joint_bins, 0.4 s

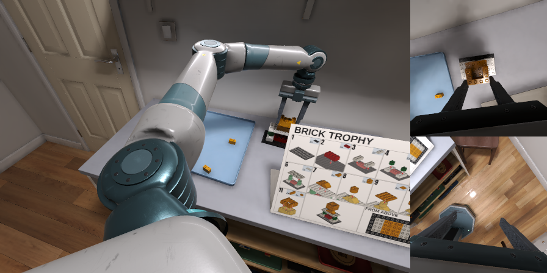R joints 108 59 -89 130 -72 97 -108, 440 -280 246, 0 0 -100, 0 -100 0, 128. L joints 99 60 -101 80 -86 87 -117, 641 519 135, 1 1 -100, 69 -72 0, 62. Torso joints 660. Base. Head 68 41. Camera 85 78 594, 28 70 -66, 93 -38 0

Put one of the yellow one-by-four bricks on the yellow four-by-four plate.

128 128 128 129 128 128 128 255 129 129 129 128 129 129 128 154 128 128 128 128 128 128
